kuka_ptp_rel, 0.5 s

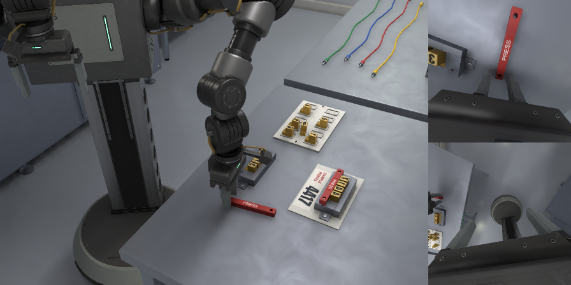R joints 143 -5 -116 90 -58 53 -172, 456 17 318, 0 0 -100, 0 -100 0, 110. L joints -60 144 29 104 -44 14 35, 512 372 24, 0 0 -100, 90 -44 0, 32. Torso joints 706. Camera 1259 333 779, -79 1 -62, 5 100 -5

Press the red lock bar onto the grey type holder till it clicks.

L: PTP_REL {A1 -0.88, A2 0.07, A3 -0.06, A4 -0.27, A5 0.47, A6 -0.58, A7 -0.04}
L: GRIP(0.4)
